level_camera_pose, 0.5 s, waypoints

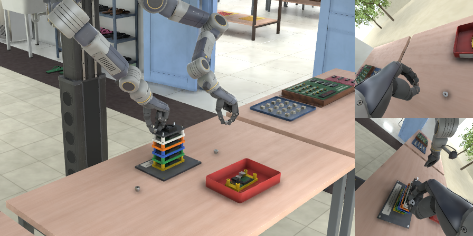R -70 725 1735, 0 100 0, 76 0 65, 9, tips 15 34 124, 24 58 125, 7 59 125, -10 42 56, -22 42 51. L 200 769 1919, 0 100 0, -100 0 0, 9, tips 15 -35 124, 24 -59 125, 6 -60 125, -10 -43 56, -22 -42 51. Base. Camera 1686, 0 37 93, 100 -1 0
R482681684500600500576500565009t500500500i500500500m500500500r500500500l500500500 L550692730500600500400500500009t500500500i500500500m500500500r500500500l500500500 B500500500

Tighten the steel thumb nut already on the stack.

R483681684500600500588500547000t501513496i499495498m500495498r500499501 L550692730500600499400500500000t501487496i499505498m500507497
